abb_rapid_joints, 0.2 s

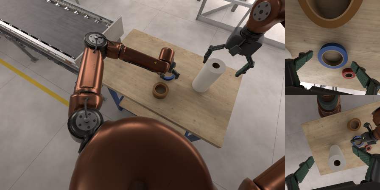R joints 110 50 -81 74 -68 98 -131, 581 -94 331, 0 0 -100, 0 100 0, 138. L joints 79 55 -85 111 63 -66 71, 653 151 33, 34 -5 -94, 15 99 0, 138. Torso joints 399. Camera 81 31 817, 37 22 -90, 50 -86 0
T_ROB_R: MoveAbsJ [110.1,50.0,-81.1,74.4,-68.4,98.3,-131.4], vmax, fine, tool0;
T_ROB_R: g_MoveTo 138.0;
T_ROB_L: MoveAbsJ [78.8,55.1,-85.4,110.7,63.0,-65.9,71.0], vmax, fine, tool0;
T_ROB_L: g_MoveTo 137.7;
Set_torso [398.6];

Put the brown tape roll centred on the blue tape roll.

T_ROB_L: MoveAbsJ [81.0,58.4,-83.9,118.1,67.8,-69.9,71.9], vmax, fine, tool0;
